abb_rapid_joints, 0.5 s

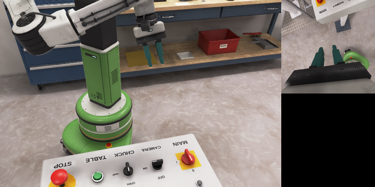R joints -54 82 -71 90 -118 100 97, 273 574 461, 10 34 -94, 64 -74 -20, 30. Torso joints 532. Camera 900 901 864, -68 -42 -61, -53 85 0
MoveAbsJ [-54.2,81.6,-71.0,90.3,-118.0,100.4,97.5], vmax, fine, tool0;
g_MoveTo 29.8;
Set_torso [531.9];

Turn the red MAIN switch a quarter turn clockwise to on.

MoveAbsJ [-51.8,80.3,-73.4,76.0,-125.4,87.1,82.8], vmax, fine, tool0;
